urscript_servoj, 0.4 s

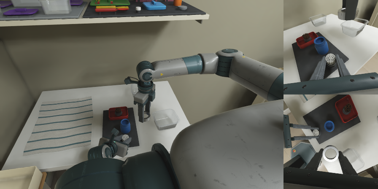R joints 80 10 -93 95 -100 86 -143, 555 47 163, 0 0 -100, 74 -67 0, 58. L joints -9 5 2 122 -146 69 -34, 527 158 41, 64 -45 -62, -58 -82 0, 37. Torso joints 764. Camera 10 206 762, 75 -20 -63, -25 -97 1
servoj([1.4000, 0.1808, -1.6292, 1.6527, -1.7450, 1.4973, -2.4920]) # right
rq_move(139) # right
servoj([-0.1567, 0.0821, 0.0355, 2.1250, -2.5510, 1.2020, -0.5946]) # left
rq_move(182) # left
set_torso([0.764])

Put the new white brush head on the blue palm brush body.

rq_move(159) # right
servoj([-0.1397, 0.0857, 0.0371, 2.1760, -2.5600, 1.2594, -0.5550]) # left
rq_move(252) # left
